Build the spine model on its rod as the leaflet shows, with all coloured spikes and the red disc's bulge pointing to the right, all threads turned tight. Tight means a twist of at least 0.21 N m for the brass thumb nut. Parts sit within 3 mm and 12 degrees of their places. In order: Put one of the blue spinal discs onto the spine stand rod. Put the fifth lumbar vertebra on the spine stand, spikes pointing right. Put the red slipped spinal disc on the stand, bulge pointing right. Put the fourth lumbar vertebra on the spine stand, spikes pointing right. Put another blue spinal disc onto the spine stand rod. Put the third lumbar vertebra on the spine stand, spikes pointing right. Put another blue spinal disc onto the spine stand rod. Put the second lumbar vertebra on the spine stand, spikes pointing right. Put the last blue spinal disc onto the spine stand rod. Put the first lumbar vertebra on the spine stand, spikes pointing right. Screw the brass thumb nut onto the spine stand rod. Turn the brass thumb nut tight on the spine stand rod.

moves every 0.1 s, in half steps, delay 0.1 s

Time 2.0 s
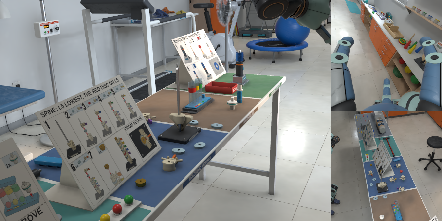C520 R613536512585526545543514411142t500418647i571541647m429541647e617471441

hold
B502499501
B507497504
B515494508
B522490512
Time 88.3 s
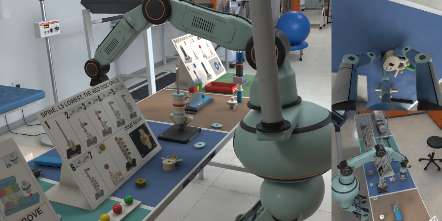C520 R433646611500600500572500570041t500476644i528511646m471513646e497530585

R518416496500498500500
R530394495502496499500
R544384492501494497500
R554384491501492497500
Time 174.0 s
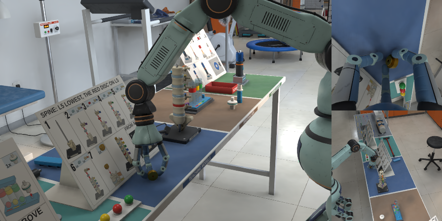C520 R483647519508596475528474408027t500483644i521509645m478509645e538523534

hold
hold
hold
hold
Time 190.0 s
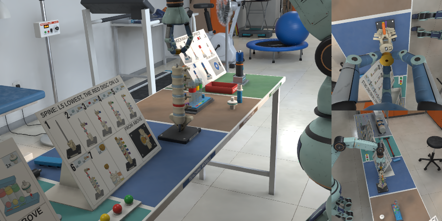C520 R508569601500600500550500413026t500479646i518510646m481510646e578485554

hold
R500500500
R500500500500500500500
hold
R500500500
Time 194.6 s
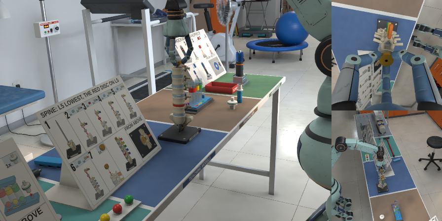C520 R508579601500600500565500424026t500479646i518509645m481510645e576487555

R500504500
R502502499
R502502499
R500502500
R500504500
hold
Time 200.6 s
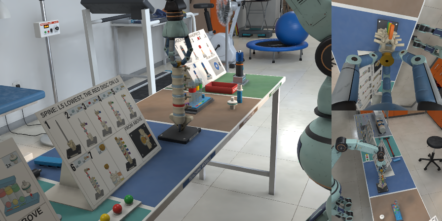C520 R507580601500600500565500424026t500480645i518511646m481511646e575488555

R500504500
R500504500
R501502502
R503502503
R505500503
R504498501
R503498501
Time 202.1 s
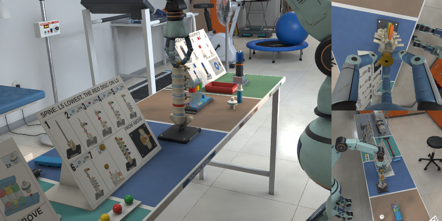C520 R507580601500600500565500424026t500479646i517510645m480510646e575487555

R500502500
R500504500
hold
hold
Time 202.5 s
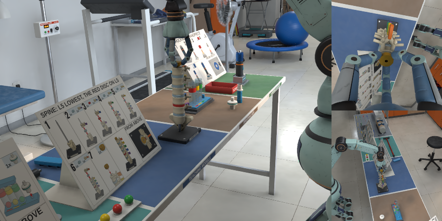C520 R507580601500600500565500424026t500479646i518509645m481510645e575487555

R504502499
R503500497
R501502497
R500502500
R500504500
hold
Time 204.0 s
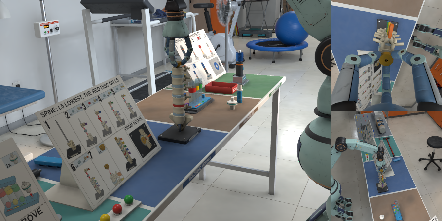C520 R507579601500600501565500424026t500478646i519509645m482509645e575487555

R499504498
R499504498
R499504496
R498502494
R497500497i492496497m507495497
R497500499
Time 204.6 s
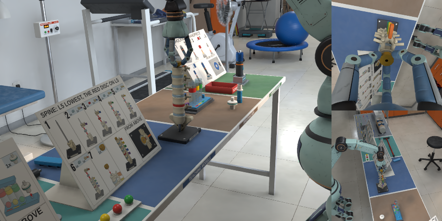C520 R507580601500600501565500424026t500479646i519509646m482510645e575487555

hold
R499502498
R499504498
hold
R497504497
R495500497
R497500499
R500502500i490496497m507493497
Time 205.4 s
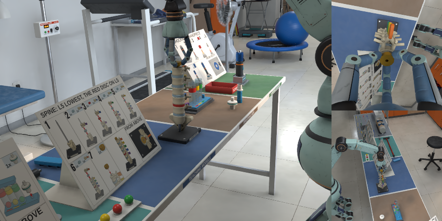C520 R507579601500600501565500424026t500479646i519510646m482511645e575488555

hold
R499504498
hold
R497502499
R496500501
hold
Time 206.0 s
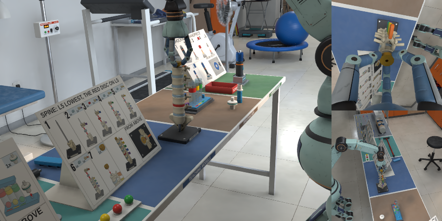C520 R507579601500600500565500424026t500479645i519510646m481510646e575488555

R497502499
R499502498
R500504500
hold
R496502501
R497500503
hold
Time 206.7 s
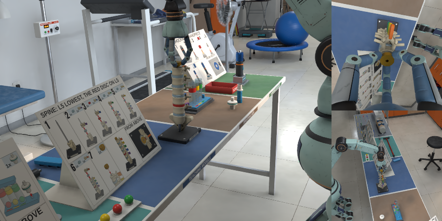C520 R507579601501600500565500424026t500480645i519511646m481511646e575488555

R497498503t500507497i490495495
R499498504
R501500502501500502500
hold
R501502502
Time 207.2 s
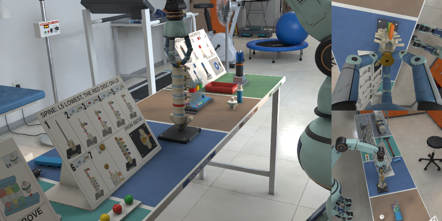C520 R507579601500600500565500424026t500480645i518511646m481511646e575488555

hold
R499504503
Ri492494496m509493495
R500500506
R501498504
R500500500
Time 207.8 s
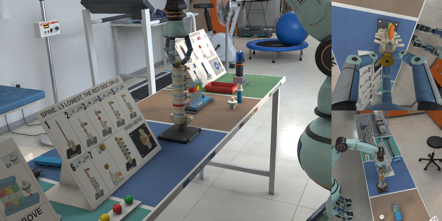C520 R507579602500600500565500424026t500480645i517511646m480511646e575488556

R500502500
hold
R500504500
R501504502
R501504504
hold
R501502502
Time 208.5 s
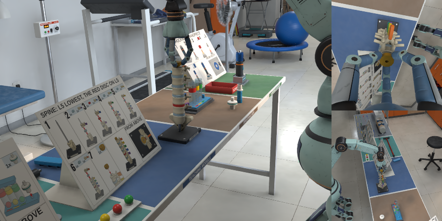C520 R507580601500600500565500424026t500480645i517511645m480511646e575487555

R500502500
Rt500507498m511494496
hold
R501502502
R503500503
R503500501
hold
R500504500
hold
R503504501
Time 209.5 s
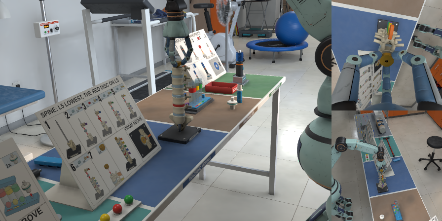C520 R507579601500600500565501424026t500479646i518510645m480511646e575487555

R503504503
R505502503
R503500501
R502502499t499508497i493495497
hold
R500504500
hold
R504504501
R504502499
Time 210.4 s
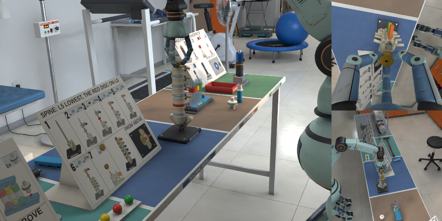C520 R507579601500600500565501424026t500479646i518510646m480510646e575487555

R502500499
hold
R500502500
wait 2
R502502499500546500500t499510496i491494496m513493494
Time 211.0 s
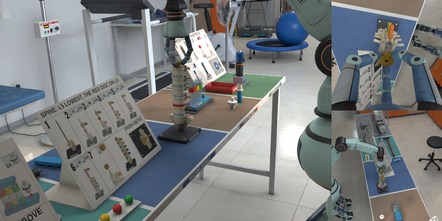C520 R507579601500600500565501424026t500479646i518510646m481510646e576487555

R502502499500592500500t499514494i486492493m518491491
R502502499500606500500t499515493i485492492m518490490
R502502499499610498500t499514493i484492492
R502502499499610498500t499514493m517489490
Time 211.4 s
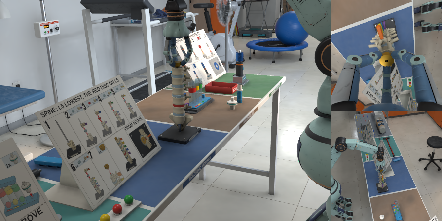C520 R507579601499600501517501401025t500480646i518509646m482511646e576487555

R502500499500610500500
R502500499500610500500
R500500500500610500500
R500500500500612500500
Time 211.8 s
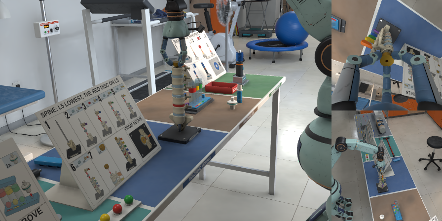C520 R507580601500600500439500421025t500480646i518510646m481511646e576487555

R500500500500608500500
R501500502500608500500
R501500502500608500500
R501500502500610500500
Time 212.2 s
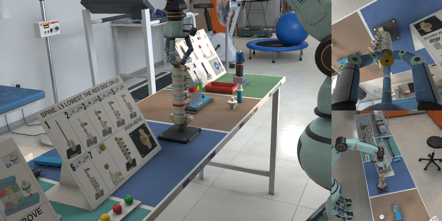C520 R507580601500600500400500492025t500480646i518510646m482511646e575487555

R503500501500610500500
R503500501500610500500t499513494i483492492m516487491
R501500502500610500500
R501500502500608500500
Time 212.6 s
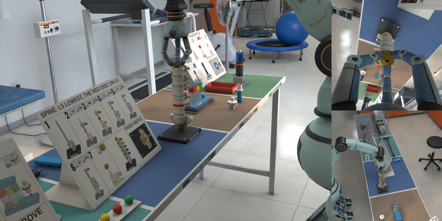C520 R507580601500600500427500568025t500480646i519510646m483512645e576487555

R503500501500608500500
R503500501502610499500
R503500501501608497500t499514494i482493492m515488491
R503500501500610500500
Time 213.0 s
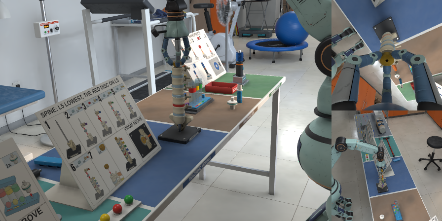C520 R507580601500600500501500600025t500480646i519509646m483511645e576487555

R503500501500612500500
R503500501500608500500
R503500501500608500500
R503500501500610500500
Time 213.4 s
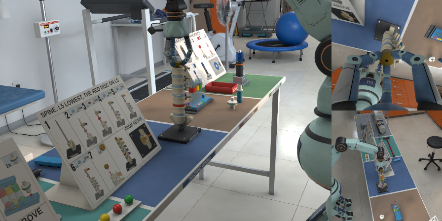C520 R507580601500600500574500567025t500479646i518509646m482510646e575487555

R502500499499610498500
R502500499499608498500
R502500499500602500500
R502500499500564500500
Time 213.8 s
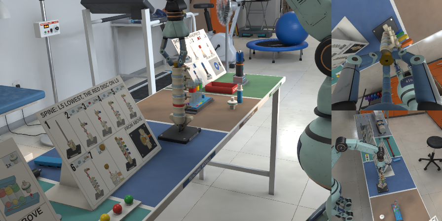C520 R507580601500600500600500491025t500479646i518509646m482510646e575487555

hold
hold
hold
R502500499500500500500t500508497i491497496m508494496
Rt500501500i499500500m501500500
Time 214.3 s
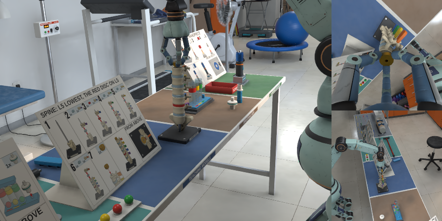C520 R507580601499600500593500463025t500479646i518509646m481510646e576487555

Rt500498500i502501500m498501500
Rt500497500i503502500m498502500
hold
Rm499501500
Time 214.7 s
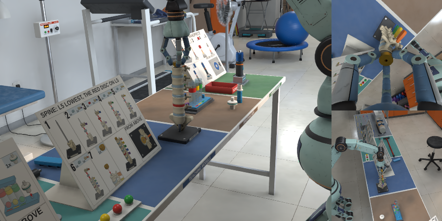C520 R508580601499600500593500463031t500476647i520511646m479511646e576487555

hold
hold
R500500500500474500500
R500500500500430500500
R500500500500402500500
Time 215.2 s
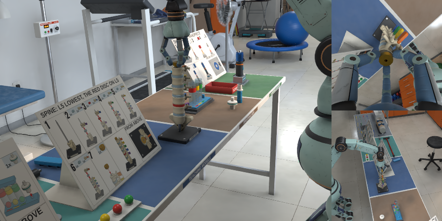C520 R508580601500600500597500478033t500475647i521511646m479512646e576487555

R500500500500392500500
R500500500500392500500
R500500500500392500500
R500500500500390500500
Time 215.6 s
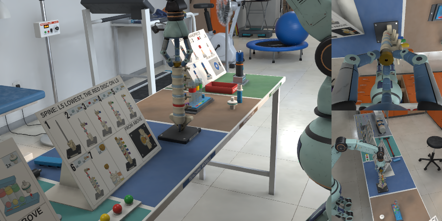C520 R508580601500600500583500556033t500475647i521511646m478512646e575487555

R500500500500390500500t500499500i501501500
R500500500500390500500
R500500500498388501500
R500500500498392501500m499501501
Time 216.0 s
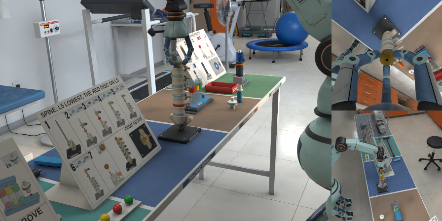C520 R508580601500600500514500599034t500474647i522512646m478512646e575487555

R501500502500392500500
R500500500500390500500
R500500500500390500500i500500501
R500502500500390500500
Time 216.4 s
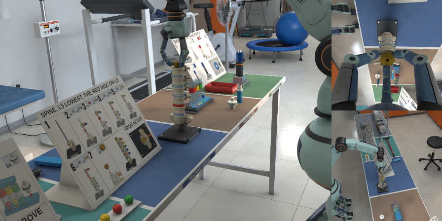C520 R508580601500600500437500577035t500474647i522513646m477513647e575487555

R500500500500390500500
R500500500500390500500
R500500500500390500500
R500500500500390500500
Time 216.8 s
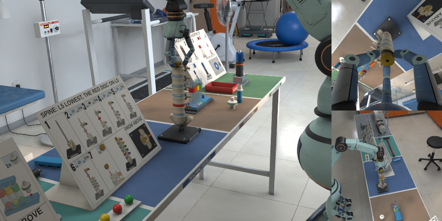C520 R508580601500600500400500505035t500474647i522513647m477513647e576487555

R500500500500390500500
R500500500500390500500
R500500500500390500500
R500500500500390500500
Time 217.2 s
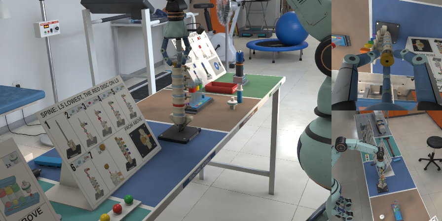C520 R508580601499600500429500429035t500474647i522513647m477513647e576487555

R500500500500390500500
R500500500500392500500
R500502500500392500500
R500502500500392500500
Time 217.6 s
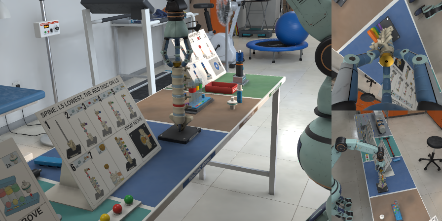C520 R508580601500600500504500400035t500474647i522513647m477513647e576487555

R500500500500390500500
R500498500500414500500t500505500i495497500m505497500
R500500500500460500500
Rt500505500i495497500m506497500
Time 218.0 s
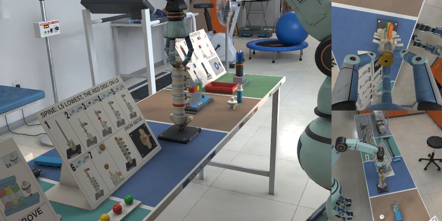C520 R508580601500600500567500426031t500476647i520511647m479512647e575487555

R500500500t500502499i498499499m503499499
Rt500507497i492495496m510495495
Rt500513494i485491491m517490490
Rt500514494i484491491m518490490
Rt500511496i487493494m514492493
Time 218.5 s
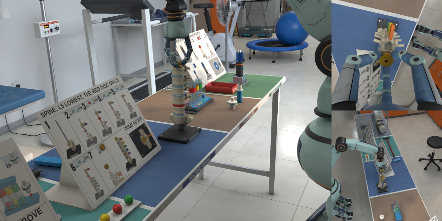C520 R507580601500600500568500427026t500478646i517510646m481510647e575487555

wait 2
R500500500500546500500t500511495
R500500500500592500500
R500500500500610500500i486493493m514490493
R501498502500610500500t500513494i484492491m516489491
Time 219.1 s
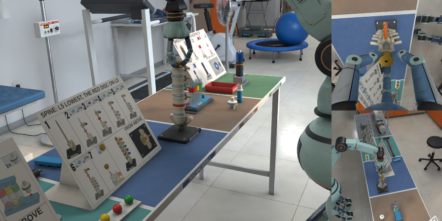C520 R507580601500600500539500408026t500479646i518509646m482511647e575487555

R501498502500608500500t500514494i482491490m518487490
R501500502500610500500t500514493i481490489m519487489
R501498502500610500500
R501498502499610498500
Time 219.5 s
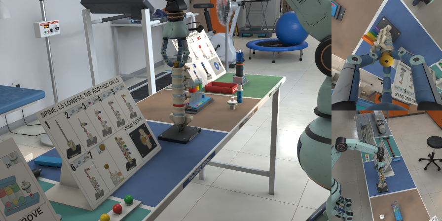C520 R507580601499600500459500409025t500479646i517510646m482511647e575487555

R501498502499610498500
R503498501502610499500
R503498501502612499500m518486489
R503498501500610500500
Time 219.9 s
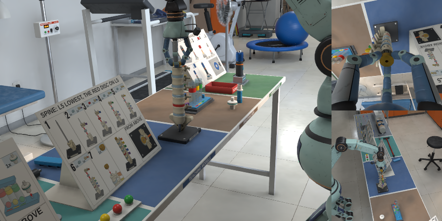C520 R507580601500600500405500470025t500480646i518510646m482512647e575487555

R503498501500610500500
R503498501500610500500
R503498501500610500500
R503498501500610500500
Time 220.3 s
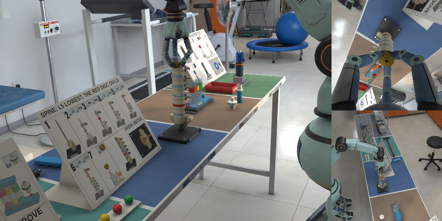C520 R507580601500600500414500550025t500480646i518510646m482512646e575487555

R503498501500608500500i480491489m517485489
R503498501499608498500
R504498501499608498500
R504498501500610500500
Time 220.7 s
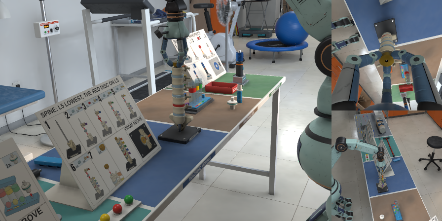C520 R507580601500600500478500598025t500479646i518510646m482511646e575487555

R504498499500612500500
R504498499500610500500
R504498499500612500500
R502498499499610498500
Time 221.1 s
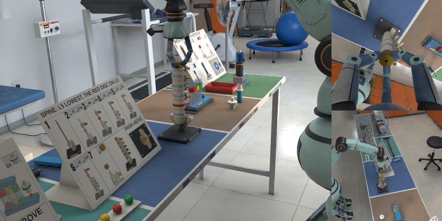C520 R507580601499600500558500581025t500479646i517509646m482510646e575487555

R502498499499610498500
R502496499502608499500
R501496497502608499500
R501498497500604500500
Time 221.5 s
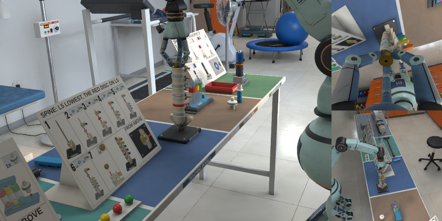C520 R507580601500600500599500512025t500478646i517509646m482510646e575487555

R500498500500566500500
hold
Rt500513495i484494493m515489492
Rt500511496i487495494m512490493
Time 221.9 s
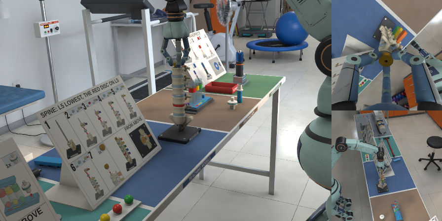C520 R507580601500600500593500463025t500478646i517509646m482510646e575487555

hold
hold
R500496500m513490493
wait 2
Rt500508497i491495496m510492495
Rt500503499i497498499m504497499
Rt500499500i501501500m499500500
Rt500497500i502502500m497501500
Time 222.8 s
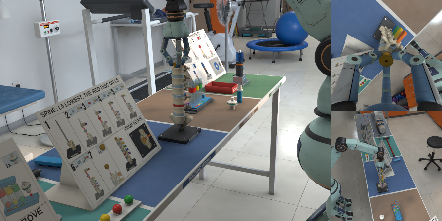C520 R507580601500600500593500464027t500478647i517510646m481510647e575487555

Rt500497499i503502499m497501499
Rt500498500
Rt500499500i503501500m499501500
Rm500501500
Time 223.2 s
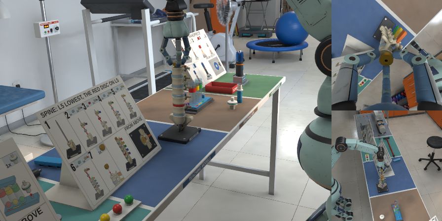C520 R507580601500600500593500464033t500475646i520512646m478511647e575487555

R502500499500494500500m500501500
R502500499500454500500m500501500
R500500500500412500500
R500500500500394500500
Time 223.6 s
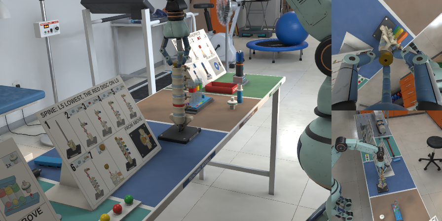C520 R508580601500600500597500477035t500474646i522512646m478512647e576487555

R500500500500390500500
R500500500498390501500
R500500500498390501500
R500500500500392500500
